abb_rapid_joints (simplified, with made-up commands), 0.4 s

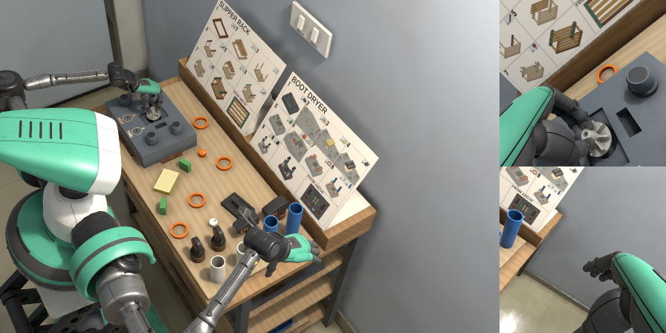R joints 57 105 -21 115 100 -75 20, 431 -411 1105, 0 0 -100, 100 0 0, 96, tips 15 -12 123, 21 106 124, 4 106 125, -13 107 122, -28 104 102. L joints 111 99 -107 115 73 -50 22, 473 435 880, 0 0 -100, -100 0 0, 6, tips 15 -36 125, 23 -57 125, 5 -56 125, -10 -43 56, -22 -42 51. Torso joints 201. Base. Camera -104 -943 2378, 38 51 -77, 84 -54 5
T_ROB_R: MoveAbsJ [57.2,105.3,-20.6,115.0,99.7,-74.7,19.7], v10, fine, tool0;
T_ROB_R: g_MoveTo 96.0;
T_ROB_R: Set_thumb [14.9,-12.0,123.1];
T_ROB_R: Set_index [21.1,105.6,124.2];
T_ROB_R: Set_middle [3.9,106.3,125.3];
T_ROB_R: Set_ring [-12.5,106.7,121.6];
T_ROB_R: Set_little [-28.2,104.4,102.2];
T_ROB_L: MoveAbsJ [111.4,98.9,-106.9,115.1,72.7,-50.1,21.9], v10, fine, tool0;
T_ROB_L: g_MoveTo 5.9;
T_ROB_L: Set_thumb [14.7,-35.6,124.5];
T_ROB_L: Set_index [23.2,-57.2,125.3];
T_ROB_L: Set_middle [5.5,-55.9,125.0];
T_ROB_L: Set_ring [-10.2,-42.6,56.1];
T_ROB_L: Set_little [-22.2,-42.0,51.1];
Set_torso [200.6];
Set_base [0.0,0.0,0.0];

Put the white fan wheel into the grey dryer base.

T_ROB_L: MoveAbsJ [109.6,98.9,-108.4,115.2,70.3,-46.6,23.5], v50, fine, tool0;
T_ROB_L: g_MoveTo 0.0;
T_ROB_L: Set_thumb [14.7,-52.0,119.1];
T_ROB_L: Set_index [21.7,-48.9,122.6];
T_ROB_L: Set_middle [5.8,-48.1,121.7];
T_ROB_L: Set_ring [-10.5,-42.1,56.0];
T_ROB_L: Set_little [-21.7,-41.6,51.0];
Set_base [0.2,0.0,0.0];
